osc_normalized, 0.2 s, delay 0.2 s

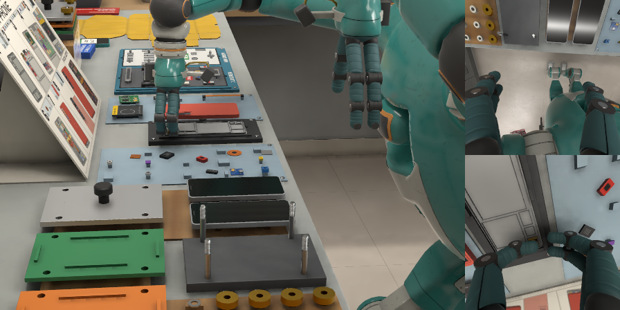R 527 -167 8, 2 10 -100, 18 98 10, 12, tips 0 -15 127, 12 15 131, -12 14 131. L 292 229 200, 0 0 -100, 0 -100 0, 126, tips 0 75 145, 12 -74 147, -12 -74 147. Base. Camera 561 1205 526, -10 -92 -38, -99 11 1

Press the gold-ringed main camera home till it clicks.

[-0.003, 0.005, -0.010, 0.000, 0.000, 0.000, 0.76, 0.000, -0.013, 0.021, 0.000, 0.000, 0.000, 0.000, 0.000, 0.000, 0.000, 0.000, 0.000, 0.000, 0.000, 0.000, -1.00, 0.000, 0.000, 0.000, 0.000, 0.000, 0.000, 0.000, 0.000, 0.000, 0.000, 0.000, 0.000]
